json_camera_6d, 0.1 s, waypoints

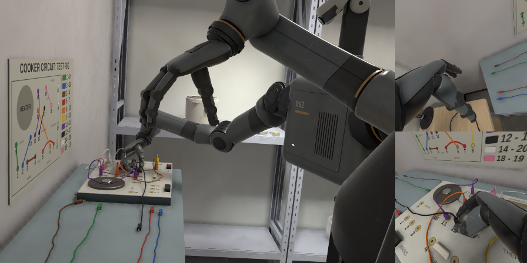R -233 144 1496, 26 85 -46, -95 13 -29, 7, tips 17 30 123, 25 63 125, 6 44 75, -13 40 67. L -28 -22 671, -8 98 17, 93 1 37, 96, tips 17 13 122, 29 -106 123, 6 -107 125, -18 -107 121. Base. Camera 468, 8 -98 -17
{"right": {"position": [-0.233, 0.144, 1.496], "rotation": [0.187, -0.511, -0.839, -0.947, 0.132, -0.291], "gripper": 0.007, "thumb": [0.017, 0.030, 0.123], "index": [0.025, 0.063, 0.125], "middle": [0.006, 0.044, 0.075], "ring": [-0.013, 0.040, 0.067]}, "left": {"position": [-0.028, -0.022, 0.671], "rotation": [-0.360, -0.188, 0.914, 0.930, 0.008, 0.368], "gripper": 0.096, "thumb": [0.017, 0.013, 0.122], "index": [0.029, -0.106, 0.123], "middle": [0.006, -0.107, 0.125], "ring": [-0.018, -0.107, 0.121]}, "base": [0.000, 0.000, 0.000]}

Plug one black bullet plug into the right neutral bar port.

{"right": {"position": [-0.233, 0.136, 1.495], "rotation": [0.189, -0.511, -0.838, -0.949, 0.126, -0.291], "gripper": 0.007, "thumb": [0.017, 0.030, 0.123], "index": [0.025, 0.064, 0.125], "middle": [0.006, 0.044, 0.075], "ring": [-0.013, 0.040, 0.067]}, "left": {"position": [-0.027, -0.022, 0.671], "rotation": [-0.360, -0.188, 0.914, 0.930, 0.008, 0.368], "gripper": 0.096, "thumb": [0.017, 0.013, 0.122], "index": [0.029, -0.106, 0.123], "middle": [0.006, -0.107, 0.125], "ring": [-0.018, -0.107, 0.121]}, "base": [0.000, 0.000, 0.000]}
